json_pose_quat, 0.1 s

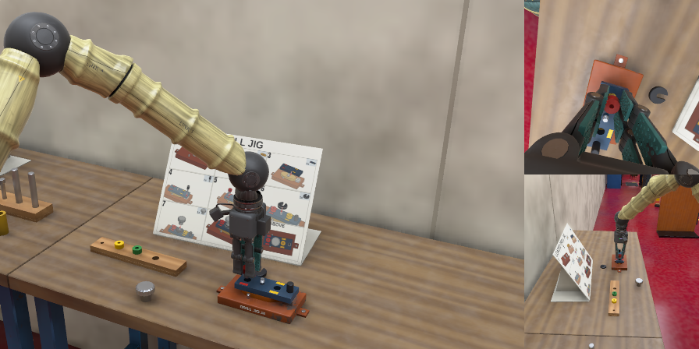R 547 -716 90, 0 0 -100, 95 -31 0, 20. Base. Camera -684 -875 875, 91 10 -41, 11 -99 2
{"arm": {"position": [0.547, -0.716, 0.090], "rotation": [0.001, 0.808, 0.589, 0.001], "gripper": 0.020}, "base": [0.000, 0.000, 0.000]}

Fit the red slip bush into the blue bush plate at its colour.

{"arm": {"position": [0.547, -0.716, 0.080], "gripper": 0.000}}
